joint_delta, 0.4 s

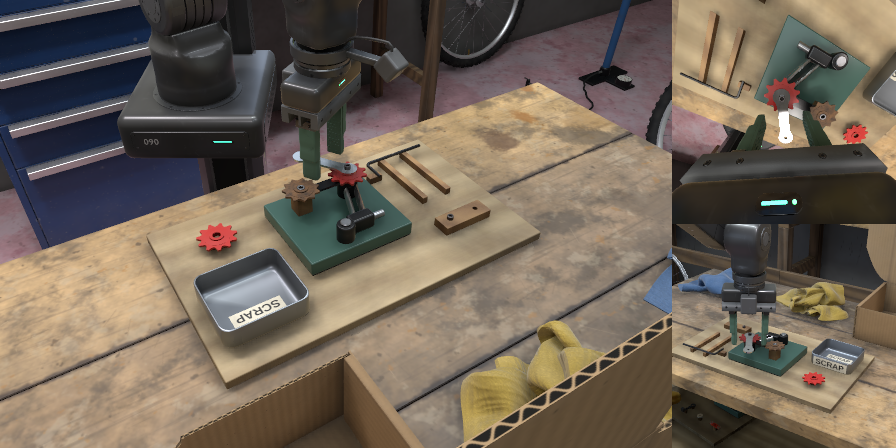R joints -40 32 91 0 58 -23, 453 249 79, 0 0 -100, 89 -45 0, 53. Torso joints 426. Camera 1066 269 491, -76 -1 -65, -1 100 0

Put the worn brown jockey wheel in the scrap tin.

R501498497500505499505
